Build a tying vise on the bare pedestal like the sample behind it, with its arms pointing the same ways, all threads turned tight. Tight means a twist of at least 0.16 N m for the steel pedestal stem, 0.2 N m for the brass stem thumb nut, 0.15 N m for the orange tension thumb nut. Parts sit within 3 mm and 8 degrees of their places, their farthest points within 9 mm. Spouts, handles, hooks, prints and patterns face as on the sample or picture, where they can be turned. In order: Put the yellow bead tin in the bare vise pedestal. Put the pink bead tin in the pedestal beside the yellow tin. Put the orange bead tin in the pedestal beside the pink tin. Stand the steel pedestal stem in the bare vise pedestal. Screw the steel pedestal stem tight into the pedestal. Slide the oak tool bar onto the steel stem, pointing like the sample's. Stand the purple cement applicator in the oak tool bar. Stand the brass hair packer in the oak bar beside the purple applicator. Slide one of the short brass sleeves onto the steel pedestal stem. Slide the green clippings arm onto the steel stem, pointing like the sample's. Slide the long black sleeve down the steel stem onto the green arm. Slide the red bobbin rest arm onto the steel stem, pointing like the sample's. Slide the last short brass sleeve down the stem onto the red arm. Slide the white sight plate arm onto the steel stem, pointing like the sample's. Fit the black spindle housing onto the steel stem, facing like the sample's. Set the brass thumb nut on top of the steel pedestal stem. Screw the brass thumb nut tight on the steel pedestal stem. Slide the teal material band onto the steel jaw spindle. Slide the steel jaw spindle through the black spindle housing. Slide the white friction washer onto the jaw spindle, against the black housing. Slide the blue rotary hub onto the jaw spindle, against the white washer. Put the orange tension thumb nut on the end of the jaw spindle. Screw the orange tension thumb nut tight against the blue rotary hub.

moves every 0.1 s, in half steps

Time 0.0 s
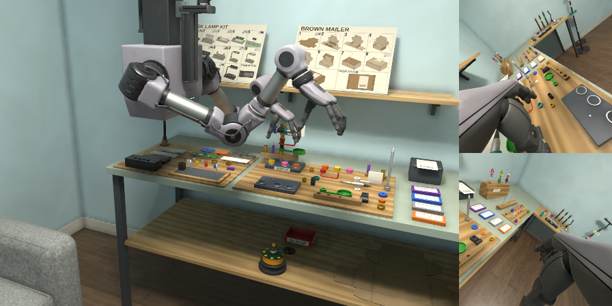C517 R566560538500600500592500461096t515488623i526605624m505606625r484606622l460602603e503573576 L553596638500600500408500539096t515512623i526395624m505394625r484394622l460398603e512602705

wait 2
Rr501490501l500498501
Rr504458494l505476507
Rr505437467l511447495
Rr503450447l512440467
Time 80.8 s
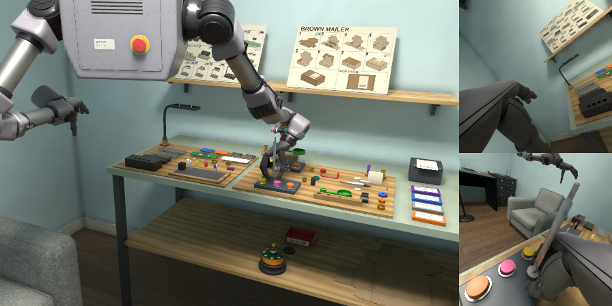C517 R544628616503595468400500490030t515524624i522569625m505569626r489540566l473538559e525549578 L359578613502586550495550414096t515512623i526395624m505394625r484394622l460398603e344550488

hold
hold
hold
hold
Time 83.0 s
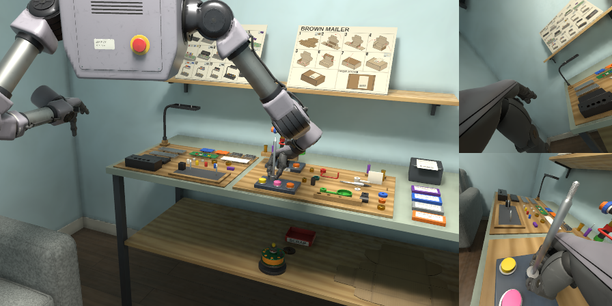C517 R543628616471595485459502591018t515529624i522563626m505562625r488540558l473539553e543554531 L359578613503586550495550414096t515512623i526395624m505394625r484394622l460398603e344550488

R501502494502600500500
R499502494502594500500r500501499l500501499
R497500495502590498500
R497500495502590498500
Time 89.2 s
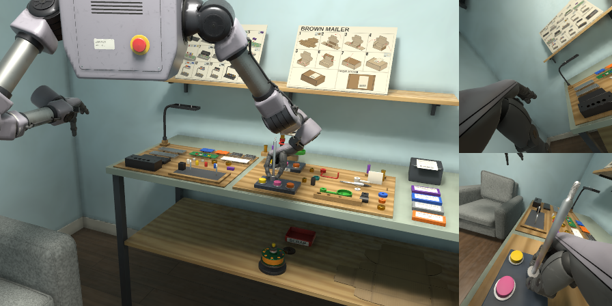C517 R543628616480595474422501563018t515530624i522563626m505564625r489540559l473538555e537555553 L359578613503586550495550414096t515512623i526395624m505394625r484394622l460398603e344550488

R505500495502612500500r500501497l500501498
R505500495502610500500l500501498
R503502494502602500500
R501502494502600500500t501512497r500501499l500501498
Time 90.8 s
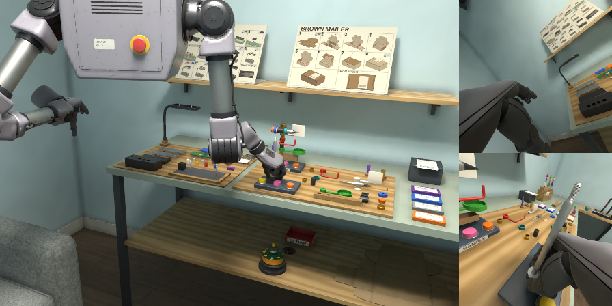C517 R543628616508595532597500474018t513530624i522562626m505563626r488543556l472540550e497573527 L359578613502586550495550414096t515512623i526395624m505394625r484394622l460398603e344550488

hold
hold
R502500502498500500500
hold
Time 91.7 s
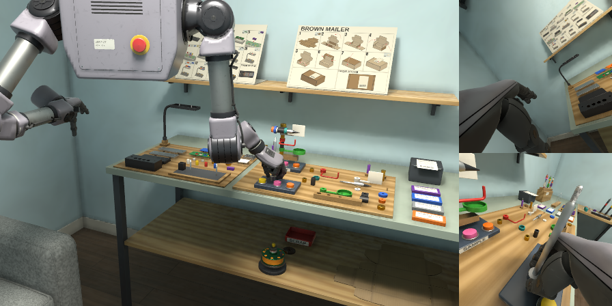C517 R543628616506595532599500483021t514528625i522564626m505565625r488543556l472540550e496573527 L359578613502586550495550414096t515512623i526395624m505394625r484394622l460398603e344550488

R505500497500418500500t500499500
R507500497500400500500t500497500i500503500m500502500
R506500499500394502500t500494500i501506500m500505500r500499502l500499502
R506498501502390502500t501496500m500504500r500497506l500499504
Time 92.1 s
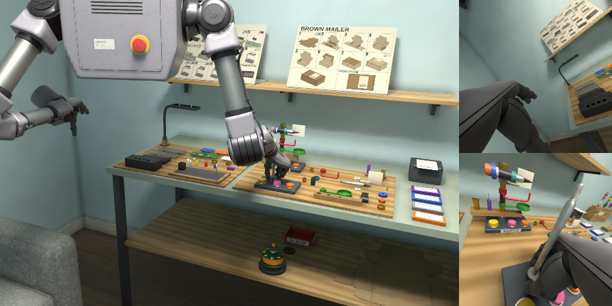C517 R543628616483595527586501551029t514524625i522568626m505568625r488543557l472540551e511569512 L359578613503586550495550414096t515512623i526395624m505394625r484394622l460398603e344550488

R506498503502396502500t501499500r500497506l500499505
R504498503502404500500r500498506l500499505
R504498503500408500500r500499505l500499504
R504498503500410502500i500499500l500499504
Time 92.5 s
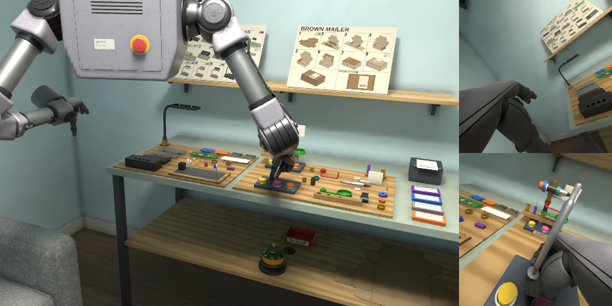C517 R543628616470595511534500594031t515524625i523570626m505569625r489540565l473538558e532559510 L359578613503586550495550414096t515512623i526395624m505394625r484394622l460398603e344550488

R503500505500412502500r500500502
R501498506500410502500
R499498506500406502500
R499496506500400502500
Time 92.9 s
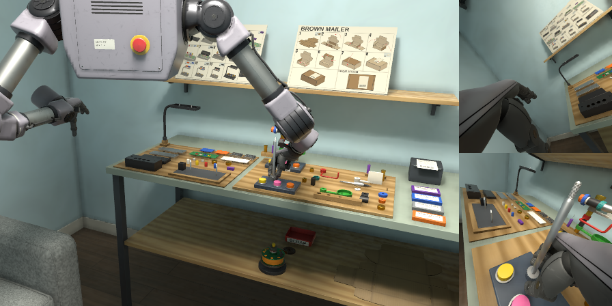C517 R543628616470595490469500595030t515524625i522569626m505569625r489540566l473538560e544553524 L359578613502586550495550414096t515512623i526395624m505394625r484394622l460398603e344550488

R499496506500396502500
R497498506498392502500
R493498505498390502500
R491498505498390502500
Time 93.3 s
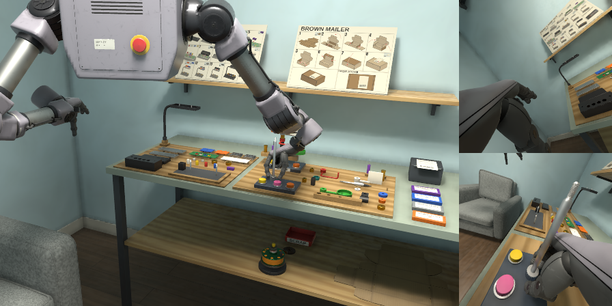C517 R544628616485595473412500548030t515524625i522569626m505569625r489540566l473538560e538555552 L359578613502586550495550414096t515512623i526395624m505394625r484394622l460398603e344550488

R492498503498390500500
R490496503496402501500
R492494499496420499500
R494494497496450499500
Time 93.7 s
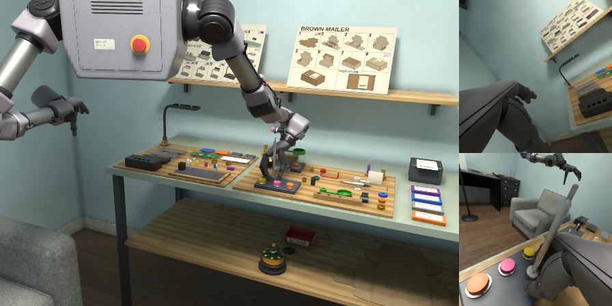C517 R544628616504595469401500487030t515524625i522569626m505569625r489540566l473538560e526549578 L359578613502586550495550414096t515512623i526395624m505394625r484394622l460398603e344550488

hold
R498498500498494500500
hold
Rt500502500i500498500m500499500
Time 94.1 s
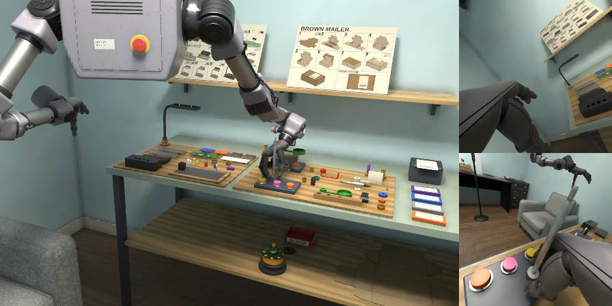C517 R543628616506595468402500481030t515524625i522569626m505569625r489540566l473538560e524548581 L359578613502586550495550414096t515512623i526395624m505394625r484394622l460398603e344550488

R498502500t500505500i499494500m500496500
R500504500498500500500t500506500i499494500m500495500
Rt500506500i499493500m500495500
Rt500505500i500498500m500495500
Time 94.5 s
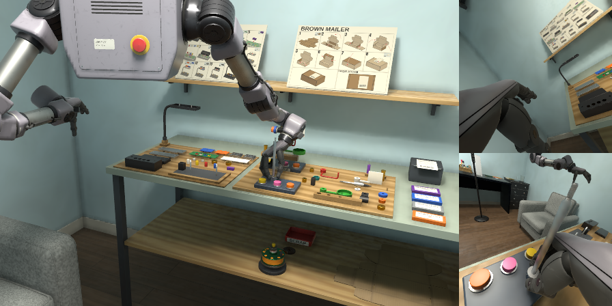C517 R543628616506594467402500481020t515530625i522564627m505565626r489540566l473538560e523547583 L359578613502586550495550414096t515512623i526395624m505394625r484394622l460398603e344550488

Rt500501500i500496499m500499500
R500500500t500505498i500494498m500498499
Rt501509497i499492498m500496498r500500498l500500498
Rt501512496i499491497m500494497r500500497
R502500500500522500500m500495498r500500497l500500497
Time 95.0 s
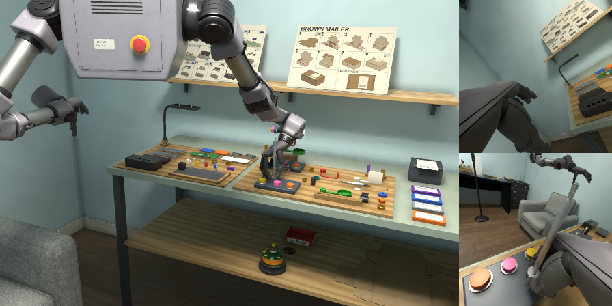C517 R543628616506594467402500481018t515530624i522563626m505564625r489540564l473538558e523547582 L359578613502586550495550414096t515512623i526395624m505394625r484394622l460398603e344550488

R504500501500550498500t501509498i499493498m500496499r500500497
R506500499500578498500m500497499r500500497l500500498
R508502499502596498500t502510497r500500497l500500498
R508500497502608500500t502512497i499492498m500495498r500501497l500500498
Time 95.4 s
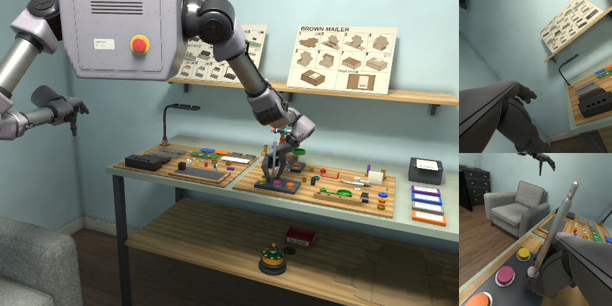C517 R543628616491594468405502531018t515531624i522564626m505564625r489540560l473538555e533554564 L359578613503586550495550414096t515512623i526395624m505394625r484394622l460398603e344550488

R507500497502610500500t501511497r500501497l500500498
R505500497502610500500l500501498
R505500495502610500500r500501498l500501498
R503500494502606500500l500501498
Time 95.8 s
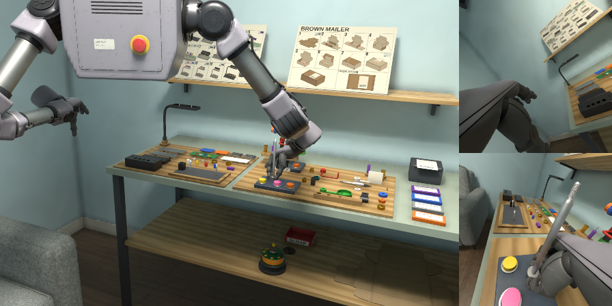C517 R543628616472595483454502589018t515530624i522563626m505564625r488541557l473539553e543554533 L359578613503586550495550414096t515512623i526395624m505394625r484394622l460398603e344550488

R503502494502600500500
R501502496502596498500r500501499l500501499
R499500496502592498500
R499500496504590499500
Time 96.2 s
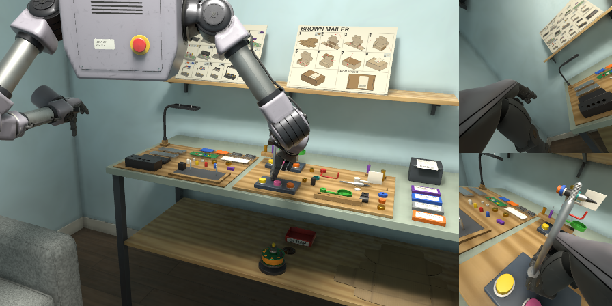C517 R543628616468595505521502598018t515530624i522563626m505563625r488542556l472540551e538556514 L359578613502586550495550414096t515512623i526395624m505394625r484394622l460398603e344550488

R498500498502590498500
R496500497502592498500
R496500497500596498500
R496500499500602498500
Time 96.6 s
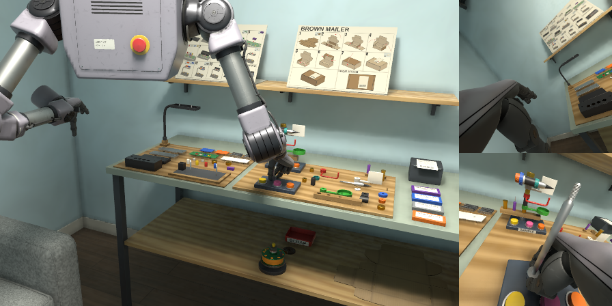C517 R543628616478595524576501565018t514530624i522563626m505563625r488543556l472540551e519565509 L359578613502586550495550414096t515512623i526395624m505394625r484394622l460398603e344550488

R496500499500608498500
R496500501501610496500
R496500501501598496500
R496500501498582498500
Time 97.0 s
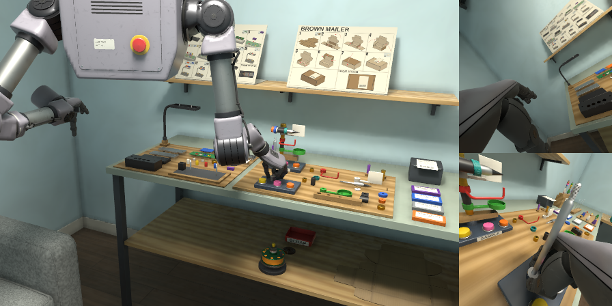C517 R543628616501595533600500496018t514530624i522562626m505563625r488543556l472540551e499573522 L359578613502586550495550414096t515512623i526395624m505394625r484394622l460398603e344550488

R498500502498554500500t504513497m500497499
R498500502498526498500
R500500502
R502498502500502500500t503510497i499494498
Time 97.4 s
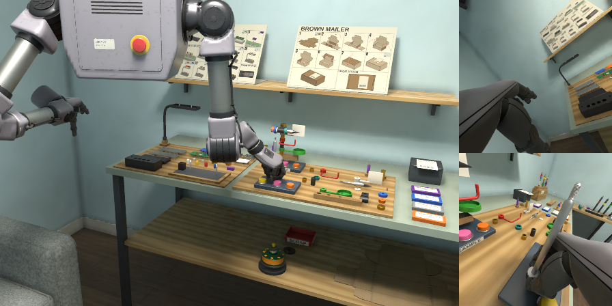C517 R543628616510595531596499472018t515530624i522563626m505563625r488543556l472540551e495573529 L359578613502586550495550414096t515512623i526395624m505394625r484394622l460398603e344550488

Rt502508498m500498499
Rt502510497m500497499
Rt501505499i500497499m500499500
Rt500501500i500500501m500500501
R502498502500484500500t501500500i500501500m500501500
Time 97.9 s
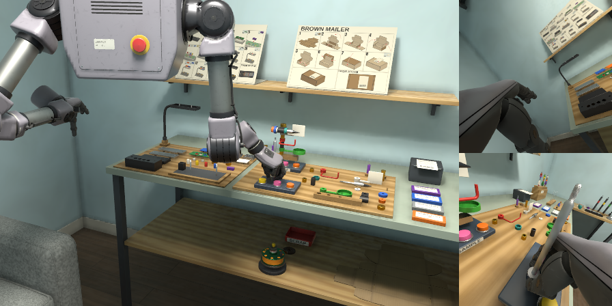C517 R543628616509595531596500472020t514529625i522564627m505564626r488543556l472540551e495573529 L359578613502586550495550414096t515512623i526395624m505394625r484394622l460398603e344550488

R502498500500456500500t501500500
R504500499500426500500t501499500i500501499m500501499
R507500497500406500500t500499500i500502500
R506500499500396502500t499495500i501505500m500505500r500500501
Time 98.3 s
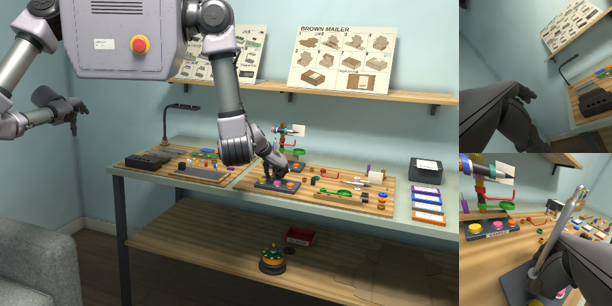C517 R543628616492595530596500526023t515527625i522565626m505566625r488543556l472540551e504571517 L359578613503586550495550414096t515512623i526395624m505394625r484394622l460398603e344550488

R506498501500392502500t500495499i501506500m500504500r500498505l500499504
R506498501502394502500t500497500r500499505l501498505
R504498501502400500500i500502500r500499505l501498506
R504498503500406500500t500501500r500499505l500499504
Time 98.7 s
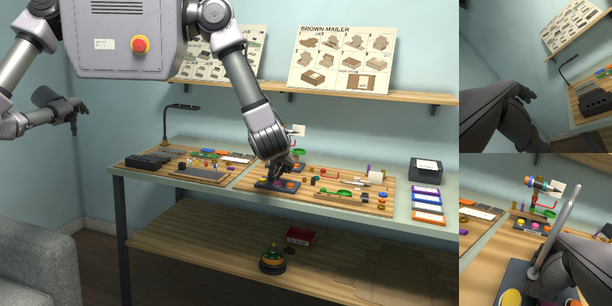C517 R543628616473595517553500585031t515523625i523570626m505569625r489541561l473538557e525562509 L359578613503586550495550414096t515512623i526395624m505394625r484394622l460398603e344550488

R503500505500410502500i500499500r500499505l500500503
R503500505500414502500
R501498504500412502500l500500501
R499498504498408502500
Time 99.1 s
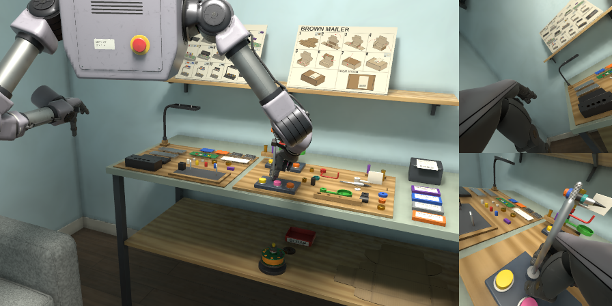C517 R543628616469595497493501600030t515524624i522569626m505569625r489540566l473538559e541554517 L359578613502586550495550414096t515512623i526395624m505394625r484394622l460398603e344550488

R499496506500402502500
R499496506499396504500
R497498506497392504500
R495498507498390502500
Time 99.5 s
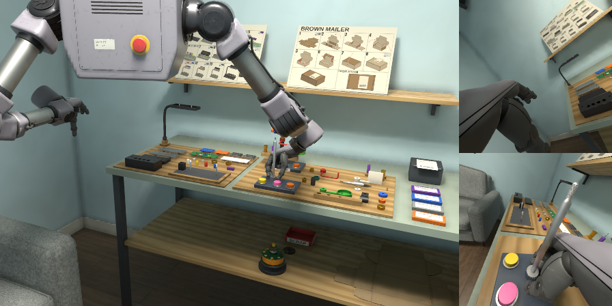C517 R544628616479595477428501569030t515524624i522569626m505569625r489540566l473538559e541555541 L359578613502586550495550414096t515512623i526395624m505394625r484394622l460398603e344550488

R491498505498390502500
R492498501498390502500
R490496503496396501500
R492494501496414501500
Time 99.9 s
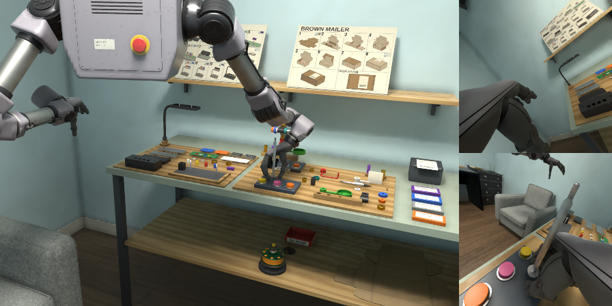C517 R544628616499595468400500502030t515524624i522569626m505569625r489540566l473538559e529552572 L359578613502586550495550414096t515512623i526395624m505394625r484394622l460398603e344550488

R492496499496436499500
R496498497496468499500
hold
R500498500
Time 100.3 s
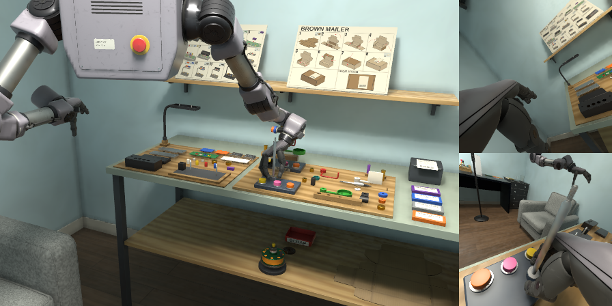C517 R543628616506594468402500482030t515524624i522569626m505569625r489540566l473538559e523548582 L359578613502586550495550414096t515512623i526395624m505394625r484394622l460398603e344550488

hold
R498500500500500500500t500502500i500496499m500498500
R498502500t500504500i499494499m500496500
Rt500504500i499495500m500496500
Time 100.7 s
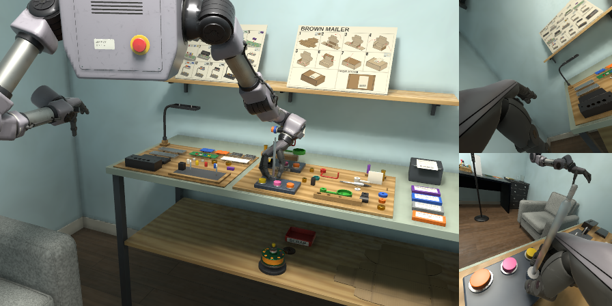C517 R543628616506594467402500482024t515527624i522565625m505567625r489540566l473538559e523548582 L359578613502586550495550414096t515512623i526395624m505394625r484394622l460398603e344550488

R500502500t500504500i500496500m500496500
Rt500504500i500502500m500496500
Rt500504500m500496500
Rt500501500i500497500m500499500
Rt500505498i500494499m500498498r500500499l500500499
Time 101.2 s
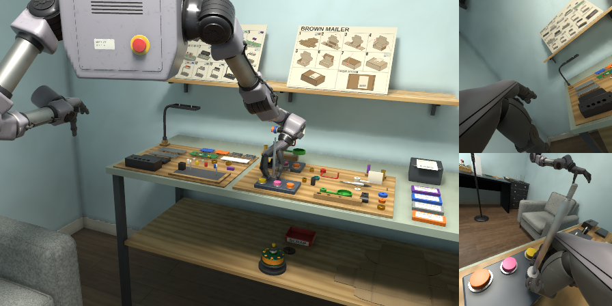C517 R543628616506594467402500482020t515529625i522565626m505564626r489540566l473538559e523547582 L359578613502586550495550414096t515512623i526395624m505394625r484394622l460398603e344550488

R500500500500510500500r500500497l500500497
R502500500500538498500t501506498m500497499
R506500499500568498500t501507498r500500497l500500498
R507502497502592500500r500500497l500500498
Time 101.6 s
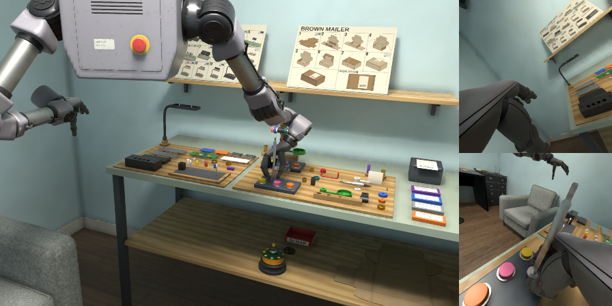C517 R543628616496594467401501515019t515530624i522564625m505564625r489540562l473538556e528551574 L359578613502586550495550414096t515512623i526395624m505394625r484394622l460398603e344550488

R507502497502604500500t501508498i500495499m500496499l500500498
R507500497502608500500t501509498r500500497l500500498
R505500495502610500500i500494498m500495498l500501498
R503500494502610500500r500501497l500501498
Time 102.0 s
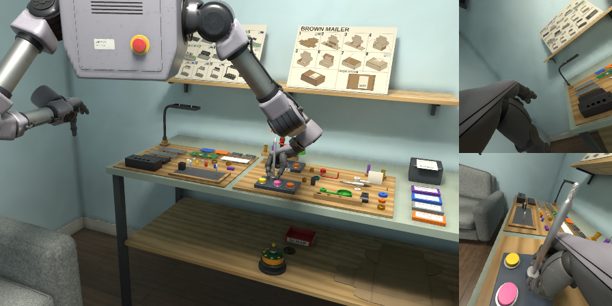C517 R543628616476595479439502580018t515530624i522564625m505563625r489540559l473538554e540555543 L359578613503586550495550414096t515512623i526395624m505394625r484394622l460398603e344550488

R503500494502610500500l500501498
R501500494502602500500m500496499r500501498l500501498
R499502494502598500500
R499500496504594501500
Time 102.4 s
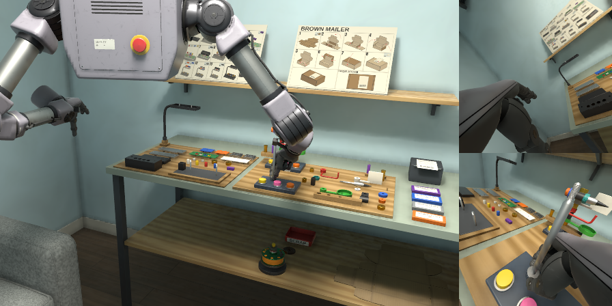C517 R543628615468595501508502600018t514530624i522564625m505563625r488542556l472539551e542554518 L359578613503586550495550414096t515512623i526395624m505394625r484394622l460398603e344550488

R498500498504588499500t502510498r500502499l500501499
R496500497502588498500
R496500497502588498500
R496500499502592498500
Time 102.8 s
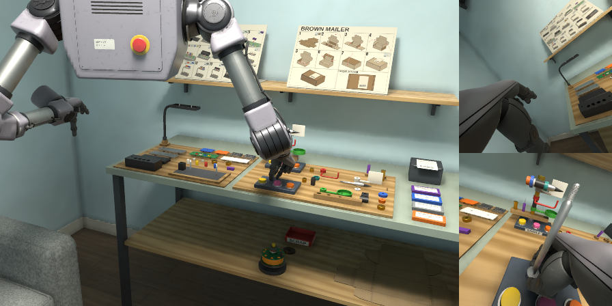C517 R543628615475595520565501576018t515530624i522564625m505563625r488543556l472540551e526562509 L359578613502586550495550414096t515512623i526395624m505394625r484394622l460398603e344550488

R494500499500602498500
R494500501500608498500
R493500503501610496500
R495500503501604496500
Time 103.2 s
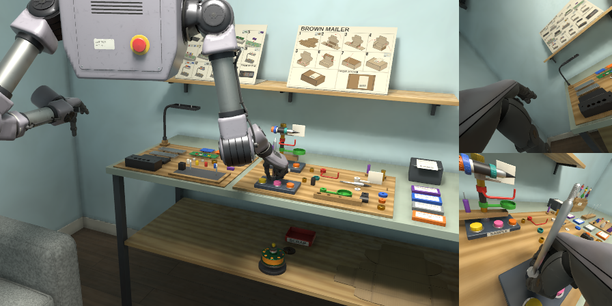C517 R543628615496595532599501511018t515530624i522564625m505563625r488543556l472540551e505571516 L359578613502586550495550414096t515512623i526395624m505394625r484394622l460398603e344550488

R495500503500588498500
R497498504500568498500
R499498504500536498500
hold
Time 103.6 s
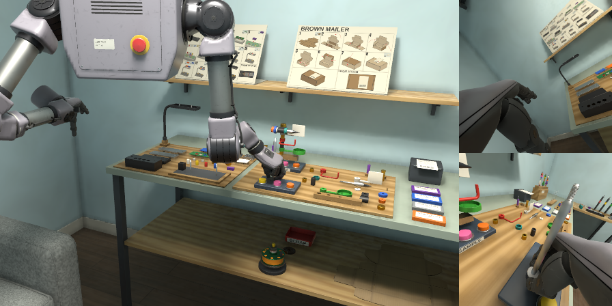C517 R543628615509595531596500472018t514530624i522564625m505563625r488543556l472540551e496573528 L359578613502586550495550414096t515512623i526395624m505394625r484394622l460398603e344550488

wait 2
Rt502507498i500497500m500497499
R501496504498496500500t501502500i500499500m500499500
R502496502498472500500t500499500i500500499m500501500
R504498503500442500500i500501500
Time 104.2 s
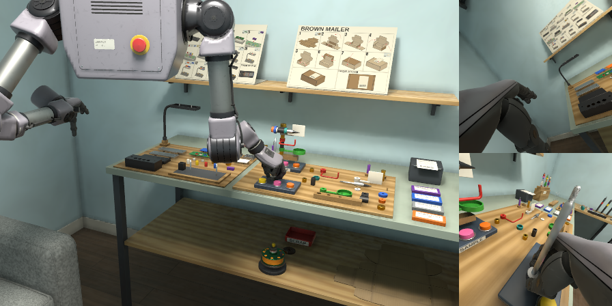C517 R543628616507595531598500479020t514529625i522564625m505564625r488543556l472540551e496573527 L359578613502586550495550414096t515512623i526395624m505394625r484394622l460398603e344550488

R506500499500416500500t500499500i500501500m500501500
R506500499500398500500t500499500i500502500m500501500
R506500501500392500500t500497500i500503500m500503500
R506498501502392502500t500496500m500503500
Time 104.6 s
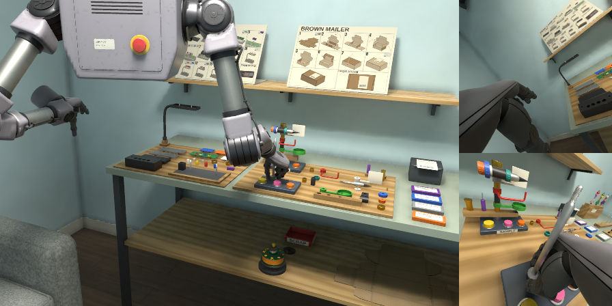C517 R543628616486595528590500544024t514527625i522566625m505566625r488543556l472540551e511569512 L359578613503586550495550414096t515512623i526395624m505394625r484394622l460398603e344550488

R506496503502396502500m500503500r500499501l500500501
R506496503502404500500i500501500r500498505l500499504
R503500505500410500500i500501500r500497506l501497505
R503500505498412502500t501500500i500501500r500498507l501498506
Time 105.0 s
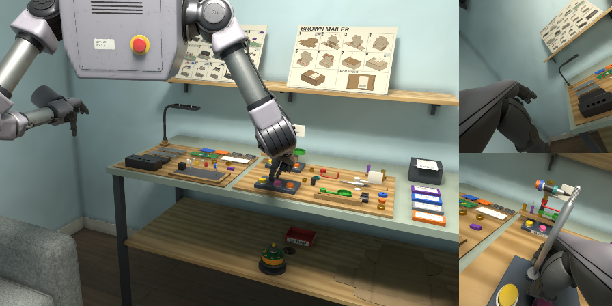C517 R543628616471595512539500592029t514524625i522568625m505569625r488541560l473539554e532559510 L359578613503586550495550414096t515512623i526395624m505394625r484394622l460398603e344550488

R503498505498412502500r500499505
R503498505500408502500i500501500r500500504l500500503
R499498506500406502500l500500502
R499496508500400502500
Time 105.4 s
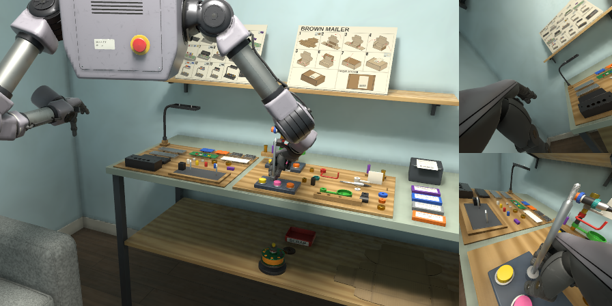C517 R543628616470595492477501597030t515524625i522569625m505569625r489540565l473538559e544553524 L359578613502586550495550414096t515512623i526395624m505394625r484394622l460398603e344550488

R497496508500394502500
R497498508500392502500
R493500505498390502500
R492498503496390501500
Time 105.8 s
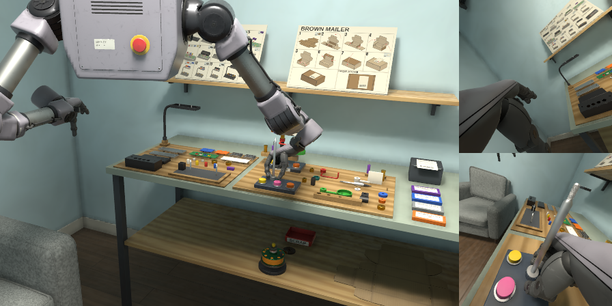C517 R544628616484595473416501554030t515524625i522569625m505569625r489540566l473538559e537555553 L359578613502586550495550414096t515512623i526395624m505394625r484394622l460398603e344550488

R492496503496392501500
R492494501496404501500
R492494501496422501500
R494496499496452499500
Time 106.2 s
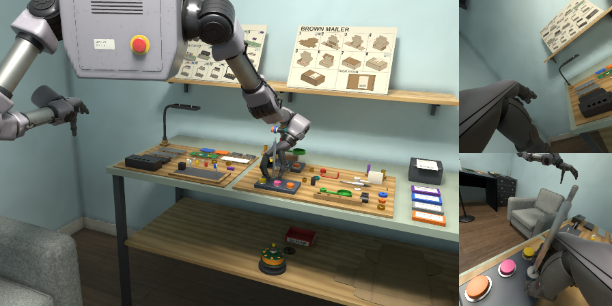C517 R543628616503595468401500490030t515524625i522569625m505569625r489540566l473538559e525549579 L359578613502586550495550414096t515512623i526395624m505394625r484394622l460398603e344550488

hold
hold
hold
R500500500500500500500
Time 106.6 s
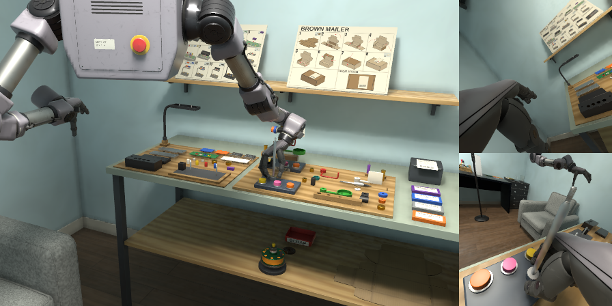C517 R543628616506594467402500481030t515524625i522569625m505569625r489540566l473538559e523548581 L359578613502586550495550414096t515512623i526395624m505394625r484394622l460398603e344550488

R500500500
Rt500504500i500498500m500497500
R500502500t500506500i500496500m500495500
R500504500m500495500
Rt500505500i500496500m500495500
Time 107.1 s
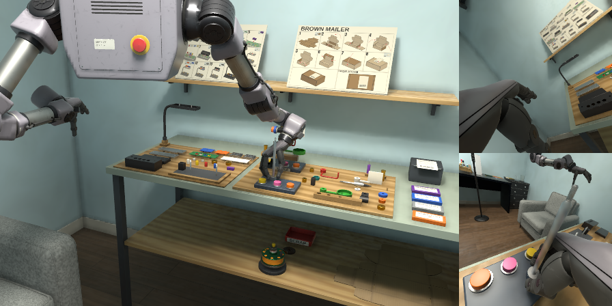C517 R543628616506594468402500482022t515529625i522566625m505565625r489540566l473538559e523548582 L359578613502586550495550414096t515512623i526395624m505394625r484394622l460398603e344550488

Rt500505500i500496500m500499500
Rt500500499i500496500
Rt500507498i500498499m500496498
Rt501514496i500495498m500492497r500500497l500500498
R502500500500510500500t501515496i500495498m500492497
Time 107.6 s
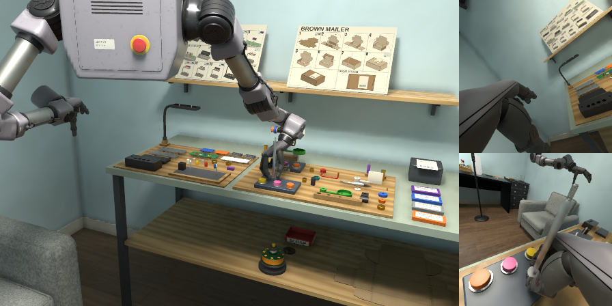C517 R543628616506594468402500482018t515531624i522564625m505564625r489540564l473538558e523548582 L359578613502586550495550414096t515512623i526395624m505394625r484394622l460398603e344550488

R502500500500538500500i500494499r500500497l500500497
R504502499502568498500r500500497
R506502499502592498500t502515495i500494498m500492497l500500498
R507502497502604500500t502516495i499492498m500491497r500500497l500500498
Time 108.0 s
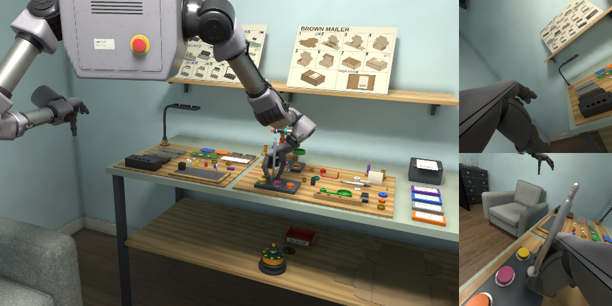C517 R543628616491595469406501533018t515531624i522565625m505564625r489540561l473538555e531553567 L359578613503586550495550414096t515512623i526395624m505394625r484394622l460398603e344550488

R507502497502610500500t502518494i499491497m500490496r500501497l500500498
R505500497502610500500t501519494l500501498
R503500494502610500500r500501497l500501498
R503502494502608500500r500501498l500501498
